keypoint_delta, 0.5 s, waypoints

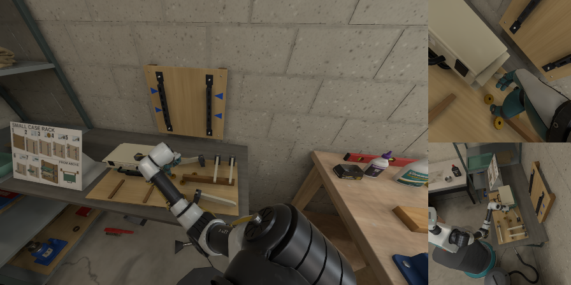R -210 553 507, 0 100 0, -9 0 100, 44, tips 15 17 125, 23 76 126, 6 76 125, -10 40 66, -21 39 59. Base. Head -51 36. Camera 632, 1 60 80, 100 -2 0

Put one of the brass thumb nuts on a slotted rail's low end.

R500550500500499497499499506t500500500i500500500m500500500r500500500l500500499 B500500500 E500500
